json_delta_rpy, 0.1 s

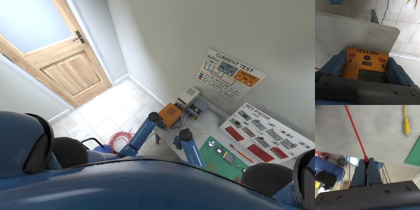R 267 -127 77, -7 2 -100, -27 -96 0, 10. L 428 29 64, 19 -16 -97, 62 78 0, 94. Base. Camera 99 8 906, 52 6 -85, 12 -99 0

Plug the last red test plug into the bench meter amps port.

{"right": {"position": {"x": -8.2, "y": 10.7, "z": 5.8}, "rotation": {"roll": 0.0, "pitch": 0.0, "yaw": -2.7}, "grip": 0.00}, "left": {"position": {"x": 2.2, "y": -0.9, "z": 0.0}}}
